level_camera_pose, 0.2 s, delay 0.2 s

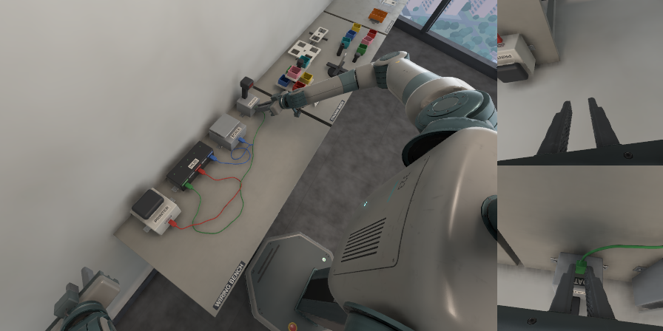R 93 886 821, -61 69 40, -55 0 -84, 17. L -374 624 18, -59 70 39, -55 0 -84, 30. Base. Camera 935, 4 88 48, 100 -4 0
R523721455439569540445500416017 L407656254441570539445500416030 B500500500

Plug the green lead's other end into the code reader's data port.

R523721455439569540445500416000 L406656255441570539445500416030 B500500501
